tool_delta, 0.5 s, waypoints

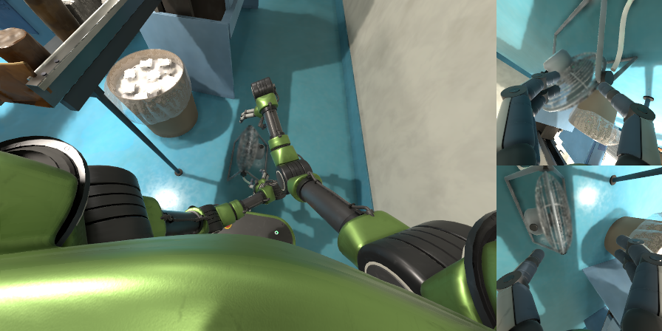R 24 683 544, -42 89 15, -90 -44 9, 107, tips 0 -63 145, 12 62 146, -12 62 146. L 53 915 342, -10 66 74, -77 42 -48, 57, tips 0 38 145, 12 -36 147, -12 -36 147. Camera 1212, 0 91 41, 100 0 0

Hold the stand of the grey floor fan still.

R504484532500499501501t500500500i500500500m500500500 L523515524499500500499t500500500i500500500m500500500
